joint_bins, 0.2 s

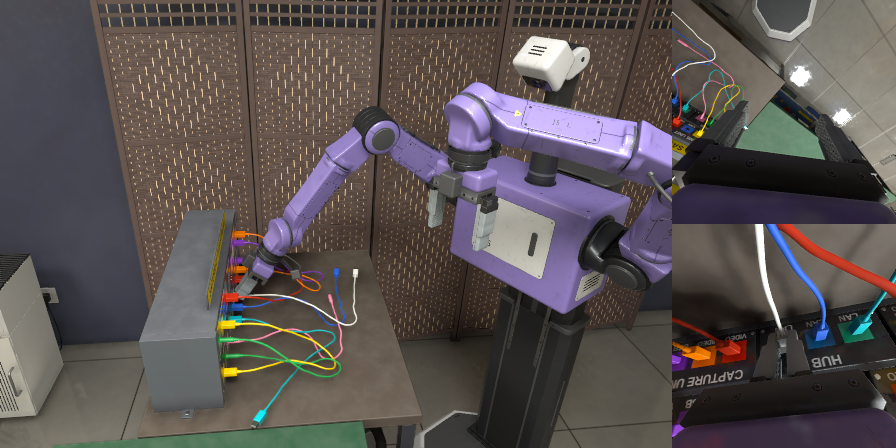R joints 131 5 -18 97 -104 1 122, 599 -441 58, 50 -28 -82, 50 86 1, 14. L joints 151 23 65 88 5 -120 97, 412 78 411, 0 0 -100, 0 100 0, 94. Torso joints 751. Camera 1051 576 821, -53 -71 -46, -81 59 1

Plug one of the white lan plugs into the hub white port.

144 158 151 144 103 89 142 0 131 130 129 131 129 128 130 255 128
